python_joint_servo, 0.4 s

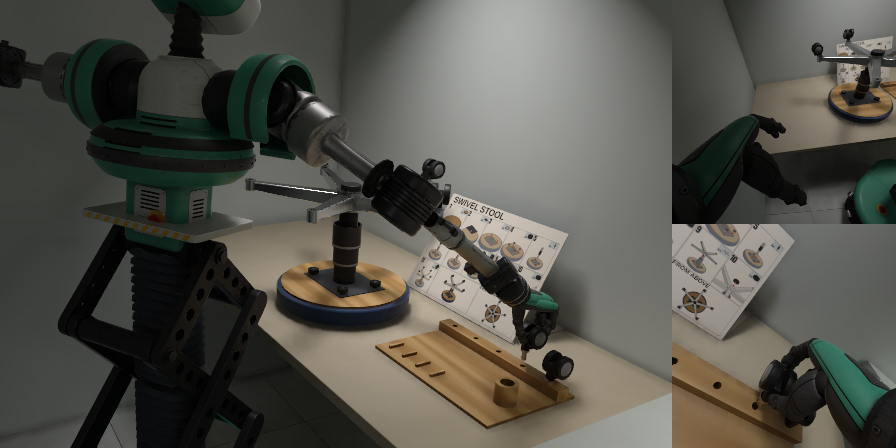R joints -20 66 -2 73 20 -11 63, 393 -656 107, 21 -11 -97, 84 -49 23, 40, tips 16 19 124, 22 69 125, 5 79 126, -10 42 57, -22 41 52. L joints 68 101 -76 81 143 -68 -42, 372 521 375, -15 -46 -88, -95 30 1, 93, tips 15 7 124, 24 -101 125, 6 -101 125, -10 -40 66, -21 -39 59. Torso joints 281. Base. Camera -1068 -913 761, 85 44 -29, 47 -88 5
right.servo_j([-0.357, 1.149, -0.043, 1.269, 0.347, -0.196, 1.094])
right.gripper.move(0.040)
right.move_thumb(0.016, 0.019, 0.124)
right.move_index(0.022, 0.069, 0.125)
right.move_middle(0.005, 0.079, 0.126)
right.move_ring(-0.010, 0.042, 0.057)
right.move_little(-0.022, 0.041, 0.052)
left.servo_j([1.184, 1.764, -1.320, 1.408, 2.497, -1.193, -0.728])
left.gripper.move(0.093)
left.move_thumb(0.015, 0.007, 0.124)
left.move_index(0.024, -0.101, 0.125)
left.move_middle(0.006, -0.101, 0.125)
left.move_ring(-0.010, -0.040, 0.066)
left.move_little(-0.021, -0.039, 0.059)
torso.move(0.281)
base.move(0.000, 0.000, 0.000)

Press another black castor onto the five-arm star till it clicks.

right.servo_j([-0.407, 1.174, -0.002, 1.306, 0.359, -0.211, 1.108])
right.gripper.move(0.019)
right.move_thumb(0.018, 0.071, 0.101)
right.move_index(0.021, 0.049, 0.119)
right.move_middle(0.005, 0.042, 0.112)
right.move_ring(-0.010, 0.043, 0.056)
right.move_little(-0.022, 0.042, 0.051)
left.move_thumb(0.015, 0.008, 0.125)
left.move_middle(0.007, -0.102, 0.125)
left.move_ring(-0.010, -0.040, 0.065)
